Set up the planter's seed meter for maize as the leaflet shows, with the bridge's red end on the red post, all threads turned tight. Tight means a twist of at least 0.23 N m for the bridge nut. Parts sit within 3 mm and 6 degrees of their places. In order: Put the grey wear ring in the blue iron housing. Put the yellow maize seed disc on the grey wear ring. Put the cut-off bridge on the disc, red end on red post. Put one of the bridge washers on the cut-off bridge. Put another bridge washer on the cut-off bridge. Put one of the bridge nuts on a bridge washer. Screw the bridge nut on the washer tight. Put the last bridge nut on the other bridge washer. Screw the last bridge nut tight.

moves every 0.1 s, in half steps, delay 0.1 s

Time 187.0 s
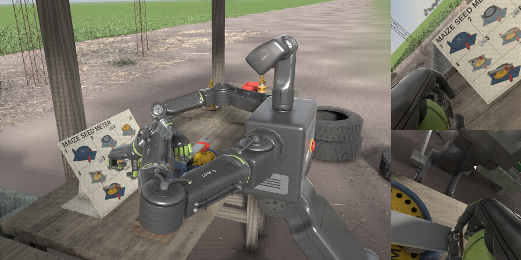C521 R479651574507600494574491433007t517529606i518561608m506543574r490540566l479539559e523594616 L436627495476597509583525450015t517474606i517431608m506457574r490460566l478461560e478595402

R501498503500516500500m500500497r500500497l501500497
R502498501500538500500t501510496i502491496m500500497r500500497e526498524
R501498503502564501500i502490496m500500497r500500497l501501497
R501500503500586500500m500500497r500500497e569492553
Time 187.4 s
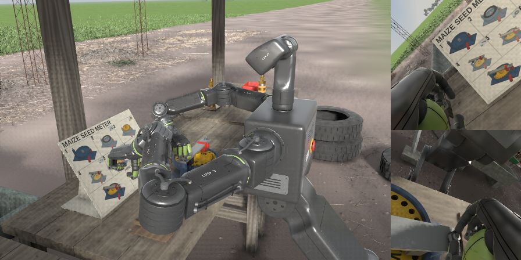C521 R479651574506600493565491424005t518532606i519560607m506543570r490540562l479539556e525594618 L436627495476597509583525450015t517474606i517431608m506457574r490460566l478461560e478595402

R503500503499598502500t500510495i501489495m500500497r500500497l500500498
R503500503500602500500m501500497l500500498
R503500503500604500500t501510495m501500497r500501497l500500498e590484545
R503500503499604502500e582466532
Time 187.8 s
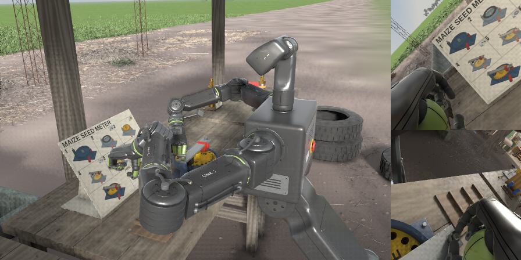C521 R478651575500600492502492400004t517532607i518560608m506543566r491540559l479540553e542592629 L436627496476597509583525450015t517474606i517431608m506457574r490460566l478461560e478596402

R504500501499590502500m500501498l500501499
R504500501499570502500r499501499
R504500501500556500500
R504500501500552500500e510442491
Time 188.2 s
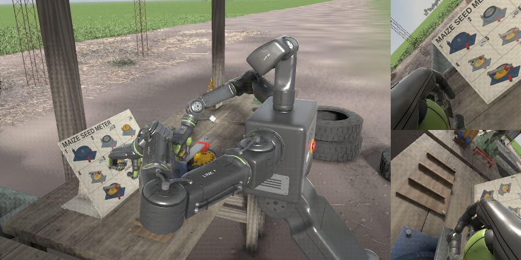C521 R478651575495600493440491420005t517532607i518560608m507544563r490541557l479541552e556585634 L437627496476597509583525450015t517474606i517431608m506457574r490460566l478461560e478596403

R504500499500548500500m500501499r500502499l500501499
R504500499500544500500e503466492
R505500497500542500500e505508504
R504500499500544500500e505536510
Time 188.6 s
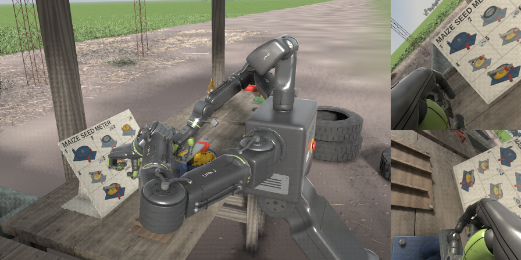C521 R479651576493600495416491446005t517532607i518560608m507545562r490543556l478542551e558575632 L436627496476597509583525450015t517474606i517431608m506457574r490460566l478461560e478595403

R503500499500544500500e504548514
R504500499500560500500e487554506
R504500499502578501500
R504500499502590501500
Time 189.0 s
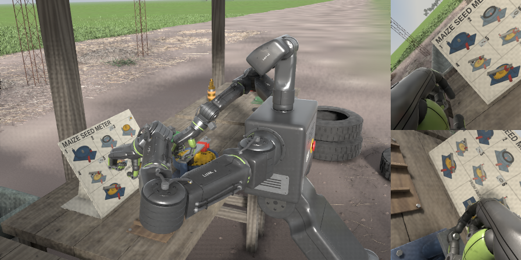C521 R479651576492600498402492480005t517532607i518560608m507545562r490543556l478542551e558583635 L436627496476597509583525450015t517474606i517431608m506457574r490460566l478461560e478596403

R503500499500598500500e407508464
R503500499500602500500
R503500497500604500500e388502437
R503500497500604500500e394500426
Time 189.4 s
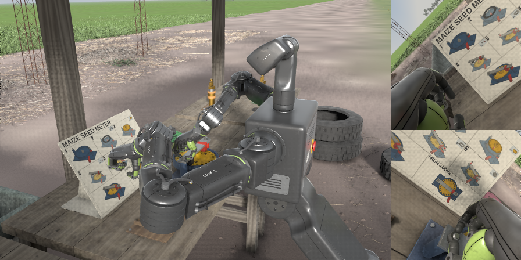C521 R480651576492600503413492548005t517532607i518560608m507545562r490543556l478542551e541586628 L437627496476597509583525450015t517474606i517431608m506457574r490460566l478461560e478596403

R503500497501604498500e404472415
R503500497501604498500e420438405
R503500497503604499500e437430405
R503498499501594498500t500505497i501494497e455452421
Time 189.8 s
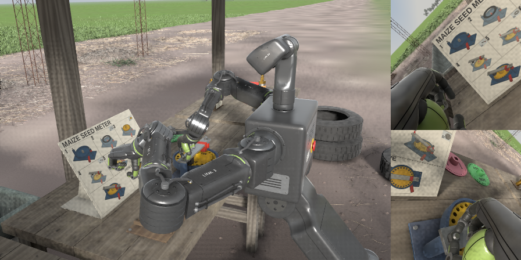C521 R480652576497600507470492595005t517532607i518560608m507545562r490543556l478542551e522579611 L436627496476597509583525450015t517474606i517431608m506457574r490460566l478461560e478595403

R503498499501576498500t500500501i500499500
R503498499501550498500t500498500i500502500
Rt500495501i499504500
R504498501498506499500t500494500i499507499m500499503r500499502l500499501
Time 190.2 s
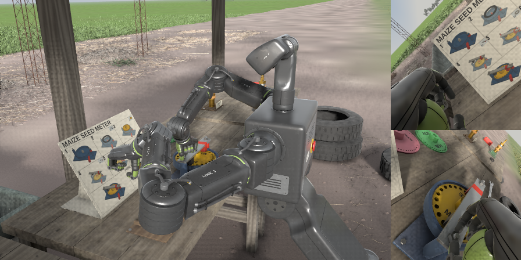C521 R480651576502600509525491596007t517531607i518561608m507545562r490543556l478542551e515575600 L436627495476597509583525450015t517474606i517431608m506457574r490460566l478461560e478595403

Rm500499506r500496504l501498505
R504498499500500500500t501499499i500503500m500500507r500499505l500499504
Rt501501499m499500506r500499503l501498504
R502500501500486500500i500499500m499499505r500501504l500499504
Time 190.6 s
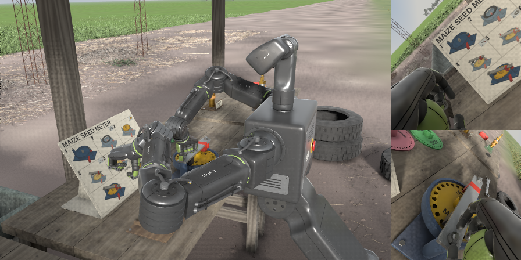C521 R481651576502600508528491596015t517526607i517567607m507544568r490541560l478540554e515575600 L436627495476597509583525450015t517474606i517431608m506457574r490460566l478461560e478595403

R501498503500464500500t500501500m500499504l501499504
R501498504500440500500r500500503e520480517
R501498504500416500500
R501498503500402500500m500500501r500500502e545474543
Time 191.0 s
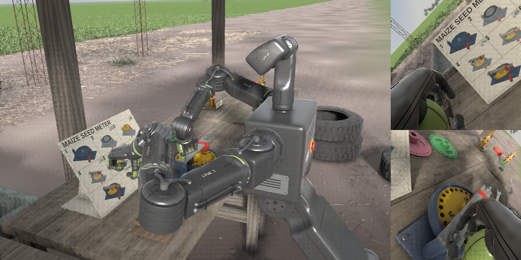C521 R480652576501600509503491600013t518527607i517567608m506543573r490541564l479539559e517573603 L436627495476597509583525450015t517474606i517431608m506457574r490460566l478461560e478595403

R501496503499398502500r500499501
R499498502499398502500r500499501e569482559
R499498502500398500500
R499498502500398500500e598514579
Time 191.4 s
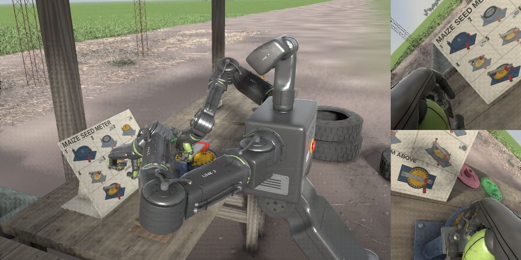C521 R480652576494600506434492575012t517527607i517566608m506543574r490540565l479539559e529568614 L436627495476597509583526450015t517474606i517431608m506457574r490460566l478461560e478595403

R499498502500398500500
R499498502500400500500
R497498501500402500500
R497498501499416502500e544476506
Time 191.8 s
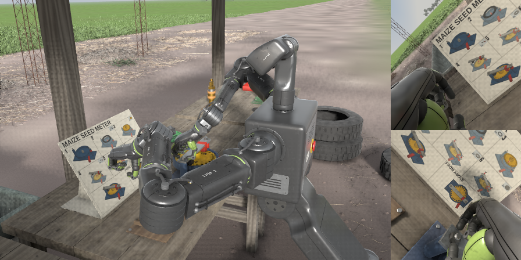C521 R479652576493600501401493509012t517527607i517566608m506543574r490540566l479539559e549571628 L436627496476597509583525450015t517474606i517431608m506457574r490460566l478461560e478596403

R497496501497446503500
R497496501497468501500
R500498500500476500500
R500498500500478500500e491472484
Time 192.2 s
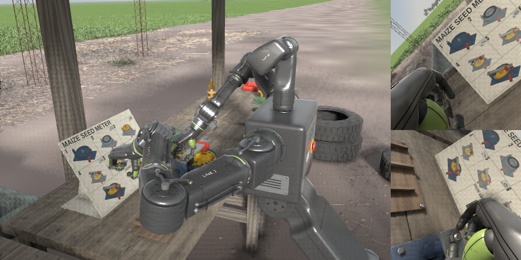C521 R479652575492600497407491464012t517527607i517566608m506543574r490540566l479539559e554565627 L436627496476597509583525450015t517474606i517431608m506457574r490460566l478461560e478596403

R502498501500478500500e492488491
R501498503500478500500e497504501
R500498500500476500500e504522512
R500498500500476500500
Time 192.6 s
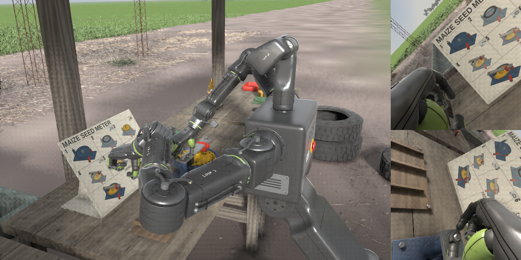C521 R479651575493600496415491449012t517527607i517566608m506543574r490540566l479539559e553562625 L436627495476597509583525450015t517474606i517431608m506457574r490460566l478461560e478595403

R503500499500466500500
R503500499500454500500e515610543
R502498501500446500500
R502498501500440500500
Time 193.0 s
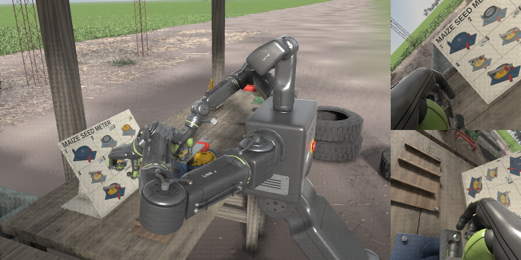C521 R478652575494600494430492429012t517527607i517566608m506543574r490540566l479539559e556578633 L436627495476597509583526450015t517474606i517431608m506457574r490460566l478461560e478596403

R501498496500424500500
R502498494500406500500
R502498494499398502500
R504498495499396502500e410518455
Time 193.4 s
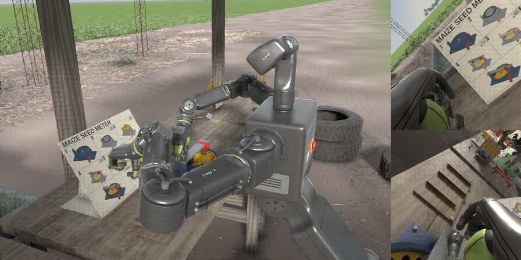C521 R478652575499600492478492403012t517527607i517566608m506543574r490540566l479539559e548591632 L436627496476597509583525450015t517474606i517431608m506457574r490460566l478461560e478595403

R505498497500396500500
R505498497503400499500t500505500i501495500e413504439
R505498497503416499500
R503498499502436501500i500495500
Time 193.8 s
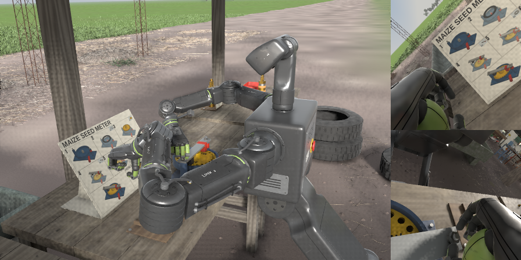C521 R479651574504600492551491414011t517528607i518565608m506543574r490540566l479539559e530594621 L436627496476597509583525450015t517474606i517431608m506457574r490460566l478461560e478595403

R504500501502466501500t500498499i500495500
R505500504502488501500t500499499i500499500
Rt501503498i501497498m500500498r500500498l500501499
Rt501508497i501494496m500500497r500500497l500500497
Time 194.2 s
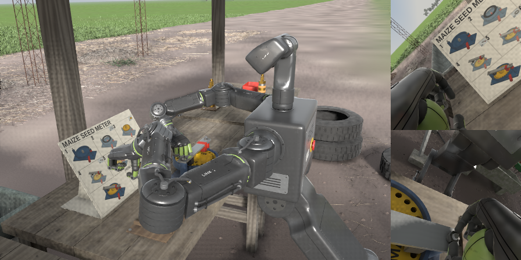C521 R479651574507600493574491433007t517529606i518560608m506543574r490540566l479539559e523595616 L436627495476597509583525450015t517474606i517431608m506457574r490460566l478461560e478595402

Rt501508497i501493496m500500497l501500497
R502498501t501509496i502491496m500500497r500500497l501501497
R502498501502512501500m500500497r500500497l501501497e503490503
R502498501500536500500t500509496m500500497r500500497
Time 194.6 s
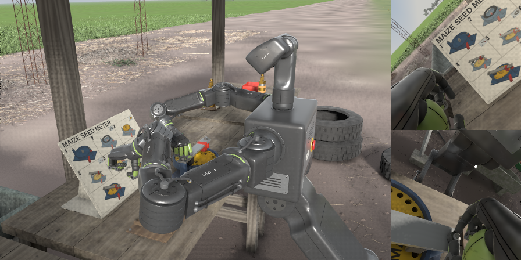C521 R479651574507600494574491433005t518532606i518560607m506543571r490540562l479539556e523595616 L436627495476597509583525450015t517474606i517431608m506457574r490460566l478461560e478595402

R503498503500562500500m500500497r500500497l500500498
R503500503500584500500t500510495i501490495m500500497l500500498e567496552
R503500503500598500500m500500497r499501498 Le499496502
R503500503500602500500m500500497l500501499
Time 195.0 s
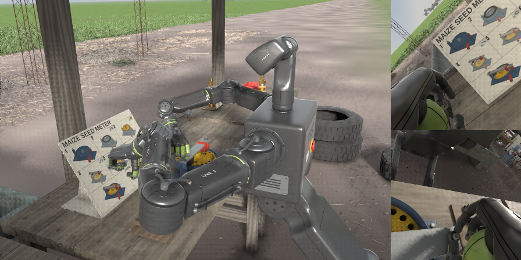C521 R479651574504600492540491409004t518532606i519560608m507543567r491540559l479540553e532593623 L436627496476597509583525450015t517474606i517431608m506457574r490460566l478461560e478596403

R503500503499604502500m500501498r500501498l500501499
R503500503499604502500
R504500501499592502500e567462520
R504500501500572500500i501489494m500501499r499502499l500501499
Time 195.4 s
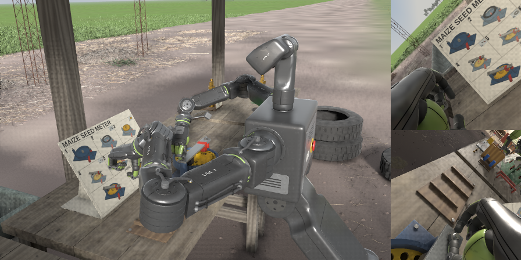C521 R478651575497600492466492406005t518532606i519560608m507544564r490541557l479541552e551589633 L437627496476597509583525450015t517474606i517431608m506457574r490460566l478461560e478595402

R504500501500558500500
R502500501500552500500
R502500501499548502500
R504500499500546500500e503466492
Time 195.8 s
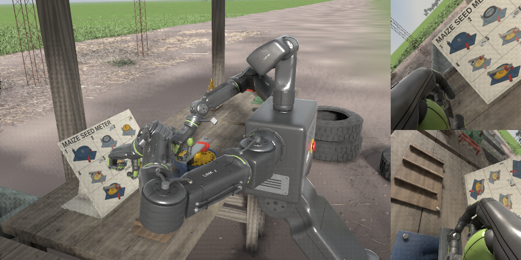C521 R478651576494600494427492432005t518532606i518560608m506545563r490543556l478542551e557579633 L436627496476597509583525450015t517474606i517431608m506457574r490460566l478461560e478595403

R504500499500542500500e504504501
R503500499500544500500e505530510
R503500499500544500500e504548514
R504500499500558500500e492554510
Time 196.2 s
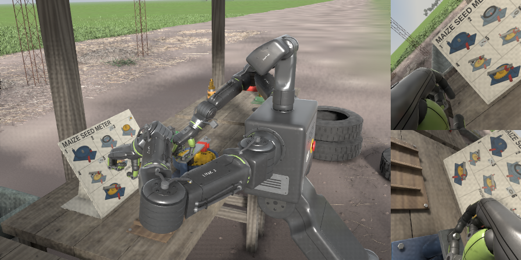C521 R479651576492600497409492459005t517532606i518560608m506545563r490543556l478542551e558577633 L436627496476597509583525450015t517474606i517431608m506457574r490460566l478461560e478595403

R504500499500576500500
R504498499500590500500
R503498499499598502500
R503498499499604502500e391502448
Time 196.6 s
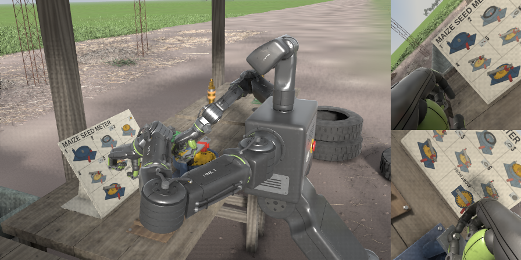C521 R479652576492600501401492510005t518532606i518560608m506545563r490543556l478542551e552586633 L436627496476597509583525450015t517474606i517431608m506457574r490460566l478461560e478595403

R503498499500604500500
R503498499501604498500e395498429
R503498497501604498500e405472417
R503498497501604498500e419440407
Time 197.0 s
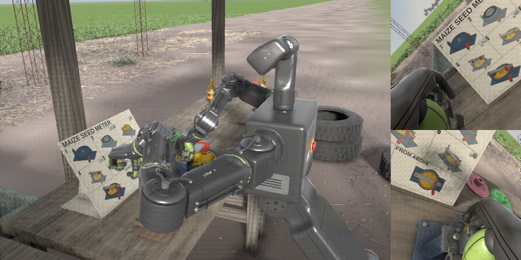C521 R480652576494600506435492576005t517532607i518560608m506545563r490543556l478542551e530586621 L436627495476597509583525450015t517474606i517431608m506457574r490460566l478461560e478595403

R503498497501604498500e435430404
R503498499503596499500t501506497i501494497e454448419
R503498499501578498500t500501500i500499500
R502498501498552499500t500498500i500502500e482504477
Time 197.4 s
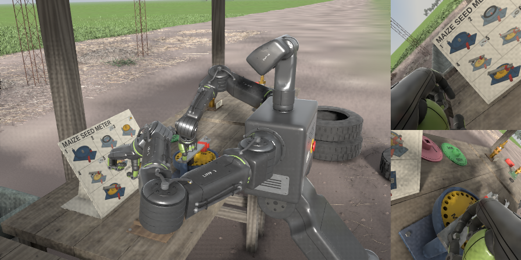C521 R480652576500600509504491600005t517532606i518560608m506545563r490543556l478542551e517574603 L436627495476597509583525450015t517474606i517431608m506457574r490460566l478461560e478595403

R504498501498526499500t500495500i499504500
Rt500494500i499507500m500499502r500499502l500499501
R504498499501500498500t500495500i499505500m500499506r500499504l500498504
Rt501499500m500498507l500499503
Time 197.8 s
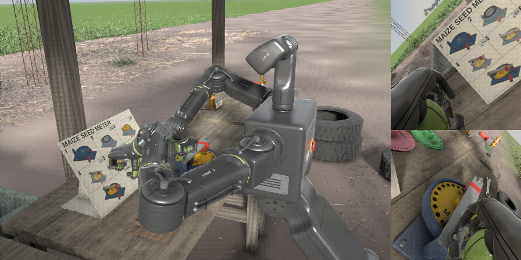C521 R480652576502600508528491596012t517528607i517564608m506545563r490542556l478542551e515574600 L436627496476597509583525450015t517474606i517431608m506457574r490460566l478461560e478595403

R503498499500490500500m500499507r500499506l501499505
R504498501500468500500m500500505
R503498503500442500500t500501500m500501504r500499505l500500503
R501498504500418500500r500500502l500500502
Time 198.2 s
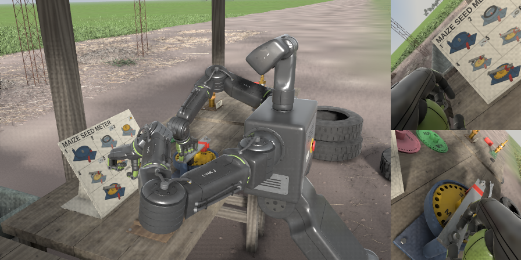C521 R480651576502600509517491598013t518526607i517567608m506543572r490541563l478540557e515574601 L436627495476597509583525450015t517474606i517431608m506457574r490460566l478461560e478595403

R501498504500404500500m500500501r500500502e543474540
R501498503500400500500l501500501
R499498502500400500500l501500501e566484560
R499498502500400500500e579490567
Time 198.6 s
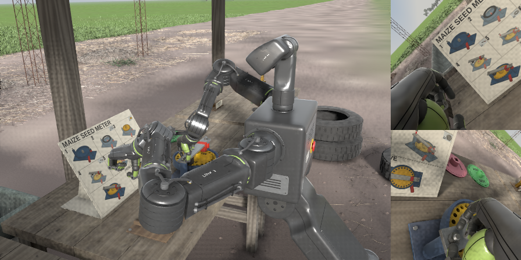C521 R480652576496600508452491587013t518527607i517567608m507544574r490541566l478540559e524569610 L436627495476597509583525450015t517474606i517431608m506457574r490460566l478461560e478595403

R499498502500398500500e594512578
R499498502499400502500
R499498502499400502500
R499500502500400500500
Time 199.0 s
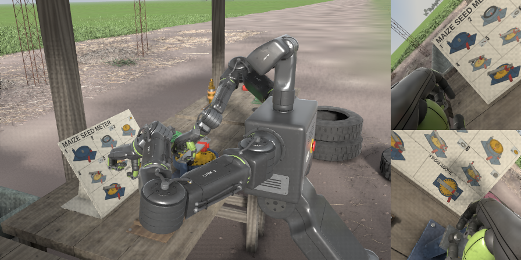C521 R479652576492600503405492531013t518527607i517567608m507544574r490541566l479540559e543570625 L436627495476597509583525450015t517474606i517431608m506457574r490460566l478461560e478595402

R497500501500408500500t500505500i501494500
R498498499498424499500e521468494
R496494501497450501500i501494500
R496494501499478502500i501495500e499480491
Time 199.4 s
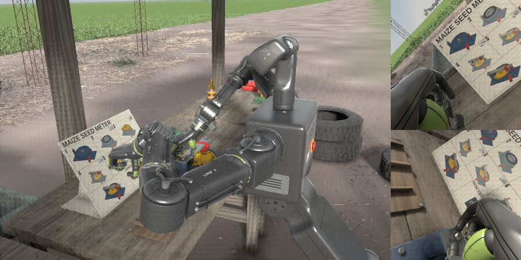C521 R479652575493600498407493465007t518531607i518563608m507544574r490541566l479540559e555567629 L436627496476597509583525450015t517474606i517431608m506457574r490460566l478461560e478595402

R499496502t500499499i500498499
Rt500504497i500495497m500500498r500500498l500500499
Rt500508495i501492494m500500497r500500497l500500497
R503500499498510499500t501509496i502492495m500500497
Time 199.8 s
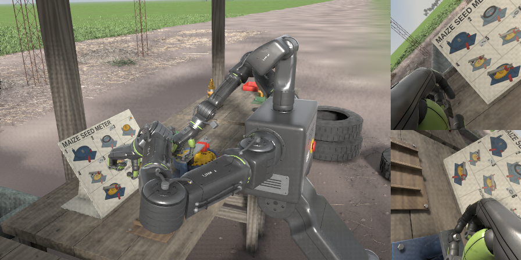C521 R479652575492600497411492456006t518530606i518559608m507544573r490541566l479540559e554565627 L436627496476597509583525450015t517474606i517431608m506457574r490460566l478461560e478595403

R503500499500532500500t501511495i502489495m500500497r500500497l501501498e513562530
R504500501500556500500m500500497r500500497l501501498e509584535
R504500501500578500500m500500497l501501498
R504500501499590502500i502488494m500500497r500500497l500500498
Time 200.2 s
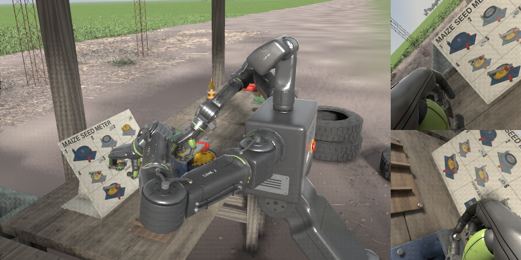C521 R479651576492600498403492476005t517532607i518560608m507544569r490541562l479540556e556575632 L436627496476597509583525450015t517474606i517431608m506457574r490460566l478461560e478595403

R504500501499598502500e418512468
R504500501499602502500m500500497r500501497l500500498
R504500499499604502500e393500436
R504500499500604500500e397492425
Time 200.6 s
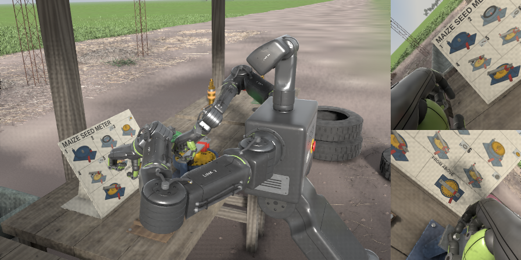C521 R480652576493600503411492544005t518532607i518560608m507544566r490541559l479541553e541579627 L436627495476597509583525450015t517474606i517431608m506457574r490460566l478461560e478595403

R504498499500602500500m500501498r500501498l500501499
R504498499502596501500t501507497i502492496m500501499r500501499e428498431
R504500499502582501500t500502499i500498499m500500501r500500501l500499500e446476433
R504498499500558500500t500498500i500502500r500499501l500499501e467470449
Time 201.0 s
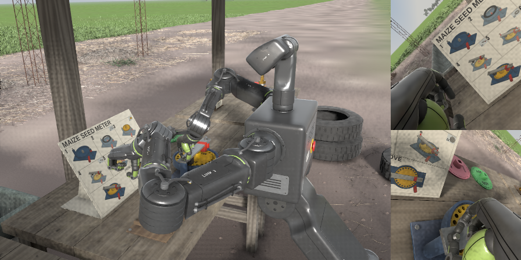C521 R480651576497600508464492593005t517532607i518559608m507545563r490542557l478541552e522579612 L436627495476597509583525450015t517474606i517431608m506457574r490460566l478461560e478595403

R504498499500530500500t500496501i499504500
Rt500494501i499507500m500499501r500500501
Rt500496499m500499505r500500503l500500503
Rt500499499m500500506r500500504
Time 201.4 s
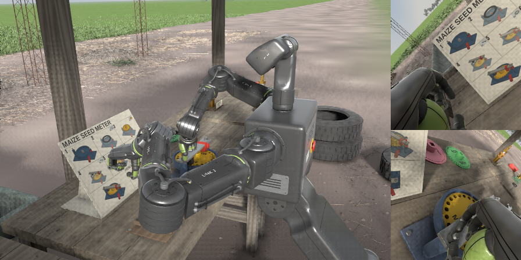C521 R480651576499600509491491599011t517528608i518564608m507544565r490541558l478540552e518575605 L436627495476597509583525450015t517474606i517431608m506457574r490460566l478461560e478595403

R502498501500492500500i500500499m500500506r500500502
R501498503500472500500m500500504r500500502l500500502
R501498503500448500500m500500503r500500502e526482524
R501498504500424500500
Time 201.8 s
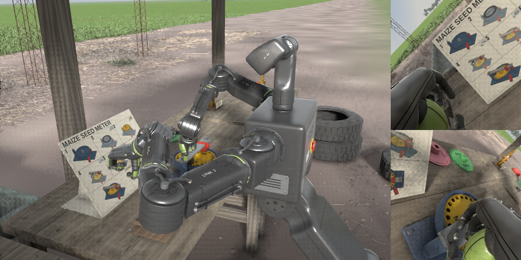C521 R480652576498600509481491598013t517527607i517567608m507543572r490541562l478540556e519574607 L436627495476597509583525450015t517474606i517431608m506457574r490460566l478461560e478595403

R499496502500406500500r500500502l501500502e564480555
R501496503500400500500r500500502
R501496503500398500500e593496569
R499498502499398502500r500499501l500499501
